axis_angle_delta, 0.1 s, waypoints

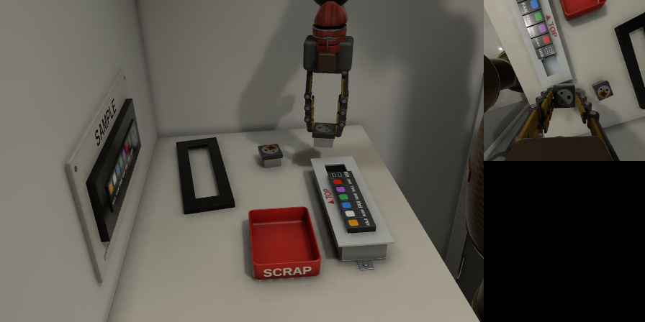R 496 63 117, 1 -1 -100, 99 14 1, 46. Camera 301 942 544, 35 -79 -50, -92 -38 -5

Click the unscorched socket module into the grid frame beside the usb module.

position: -3.6 5.4 -0.5; rotation: 0.04 0.01 1.00 13.9; gripper: 3.2
